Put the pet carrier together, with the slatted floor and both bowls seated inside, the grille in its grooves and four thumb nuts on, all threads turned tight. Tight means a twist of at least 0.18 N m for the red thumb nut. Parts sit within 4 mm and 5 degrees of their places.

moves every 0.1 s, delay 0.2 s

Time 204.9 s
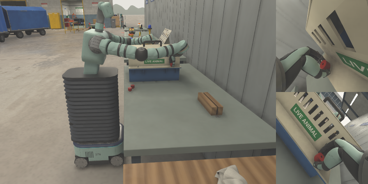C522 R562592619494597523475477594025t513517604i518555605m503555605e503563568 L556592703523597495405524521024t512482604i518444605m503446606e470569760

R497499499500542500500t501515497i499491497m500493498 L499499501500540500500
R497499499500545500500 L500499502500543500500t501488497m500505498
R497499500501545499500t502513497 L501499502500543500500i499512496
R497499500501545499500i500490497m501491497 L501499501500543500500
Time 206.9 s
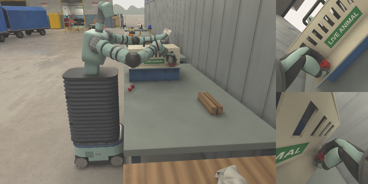C522 R562592619522597510587476543021t513521604i518554605m503555606e490567544 L557592703500597476499524597021t513479604i518444606m503446605e487564742

hold
Rt502507499i499495499m501494498 Lt499493498i499508498m500502499
R497498499500499500500t500501500i500499500m500499500 L498499501500498500500t500499500i500501500m500501500
R497498499500494500500t500499500i500501500m500501500 L497499501500493500500t500501500i500499500m500499500
R498498499500487500500t500498500i500501500m500501500 L497499501500486500500t500501500i500499500m500498500
R498499499499471501500t500497500i500501499m500501499 L498499500500472500500t500502500i500499500m500498500
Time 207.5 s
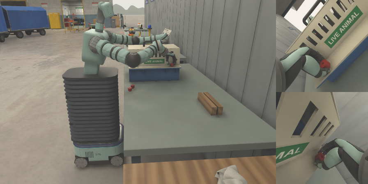C522 R562592619522597510587476543021t513521604i518555605m503556606e490566544 L557592703500597476498524597022t513479604i518444606m503446605e487564742

R499500498499457501500t500497500i500501499m500502499 L498498500500458500500t500503500i500498500m500498500
R501498498500450501500i500502500m500502499 L497498500500451499500i500498500m500498500
R502497498501448500500t500499500i500502500 L497498499500449499500t500501500
R501497500502448500500t500501500i500501500 L497498497499451499500t500499500
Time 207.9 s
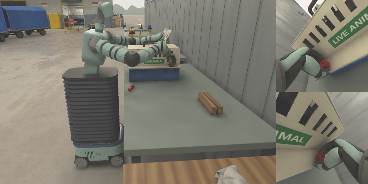C522 R561593619514598517562478575027t513518604i518558605m503559606e490565542 L556592703509597479458522588027t513481604i518441606m503443605e476568755

R501498501501450500500t500500501i500502500m500502500 L497498496499455499500t500499500i500499500m500498500
R500498501501460499500 L499497498498463499500
R498498501500479499500t500499500i499502500 L500496499499479498500m500498500
Rm501500500
